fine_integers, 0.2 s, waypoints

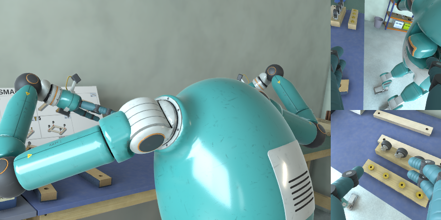R 304 -552 244, 66 26 -70, 36 -93 0, 71, tips 0 -45 146, 12 43 147, -12 43 147. L 362 91 271, -44 -83 -34, -89 38 25, 126, tips 0 75 145, 12 -74 147, -12 -74 147. Base. Camera -509 911 535, 60 -77 -19, -77 -63 9
30402,-55169,24363,-27255,-5125,-11419,7084,0,-4473,14592,1151,4321,14671,-1152,4321,14671,36154,9069,27133,12211,-15325,5437,12610,0,7516,14544,1151,-7410,14652,-1151,-7410,14652,0,0,0

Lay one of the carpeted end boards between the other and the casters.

30350,-55213,24335,-27203,-5217,-11451,7230,0,-4447,14593,1151,4334,14683,-1152,4334,14683,36135,9019,27151,12215,-15332,5426,12610,0,7516,14543,1152,-7410,14652,-1152,-7410,14652,261,-6101,661
